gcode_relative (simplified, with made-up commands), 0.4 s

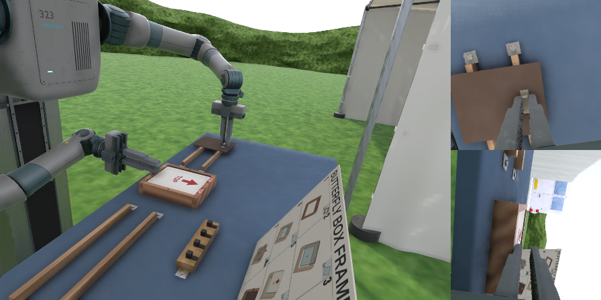R 360 53 57, 100 -1 -8, 8 0 100, 14. L 462 422 35, 0 0 -100, 100 -6 0, 10. Base. Camera 769 -613 434, -26 89 -37, 94 32 10

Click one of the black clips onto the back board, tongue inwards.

T1 G91 G1 X11.4 Y-1.6 Z50.8 A-2.8 B-3.4 C6.8 S25.0
T2 G91 G1 X-0.2 Y-2.6 Z18.0 A0.0 B0.0 C0.0 S0.1
